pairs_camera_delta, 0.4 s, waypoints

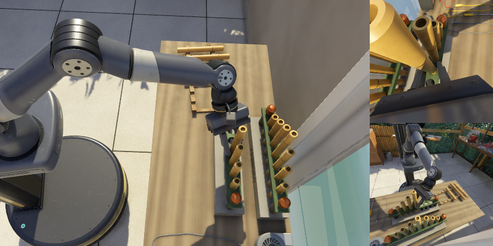R 140 73 821, 23 87 42, -92 34 -20, 31. Base. Camera 903, 3 -45 -89

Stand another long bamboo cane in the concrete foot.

position x=-20 y=-70 z=-17 rotation rx=+1.8 ry=+6.2 rz=+0.6 | base forward=+0 left=+0 turn_left=+0.0
